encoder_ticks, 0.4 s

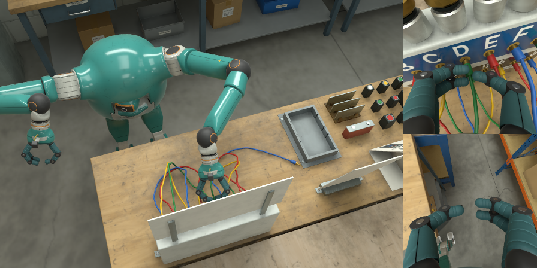R joints 163 111 -96 137 -87 105 -25, 394 -368 1100, 50 -30 -82, -27 -95 18, 18, tips 0 -18 129, 12 17 131, -12 17 130. L joints 139 69 -102 92 -102 50 -48, 715 181 1066, 75 -11 -66, -28 -95 -16, 4, tips 0 13 130, 12 -9 129, -12 -8 128. Torso joints 386. Base. Camera 1157 -20 2390, -47 16 -87, 31 95 0
3899,3309,956,3608,1056,3239,1765,18,0,-18,129,12,17,131,-12,17,130,3627,2829,888,3089,883,2613,1502,4,0,13,130,12,-9,129,-12,-8,128,386,0,0,2048

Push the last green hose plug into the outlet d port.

3895,3307,953,3603,1052,3234,1762,19,0,-18,130,12,17,130,-12,17,130,3614,2804,892,3040,896,2600,1474,1,0,9,128,12,-8,129,-12,-9,130,385,0,0,2048
